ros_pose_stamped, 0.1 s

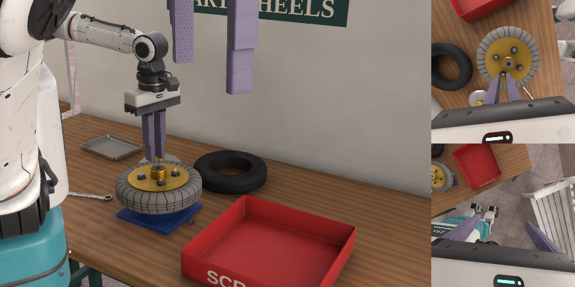R 280 -277 492, 0 0 -100, 0 -100 0, 128. L 406 276 137, 0 0 -100, -94 -34 0, 18. Base. Camera 53 -747 620, 41 82 -39, 90 -44 1
right_pose: {position: {x: 0.2799, y: -0.2766, z: 0.4919}, orientation: {x: -1.000, y: 0.001, z: 0.000, w: 0.000}}
right_gripper: {position: 0.1280}
left_pose: {position: {x: 0.4055, y: 0.2757, z: 0.1374}, orientation: {x: -0.817, y: 0.576, z: 0.000, w: 0.001}}
left_gripper: {position: 0.0180}
base: {forward: 0.0000, left: 0.0000, turn_left: 0.000}

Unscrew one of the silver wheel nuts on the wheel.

right_pose: {position: {x: 0.2799, y: -0.2768, z: 0.4922}, orientation: {x: -1.000, y: 0.001, z: 0.000, w: 0.000}}
left_pose: {position: {x: 0.4047, y: 0.2763, z: 0.1364}, orientation: {x: -0.647, y: 0.763, z: 0.000, w: 0.001}}
base: {forward: -0.0002, left: -0.0001, turn_left: 0.000}
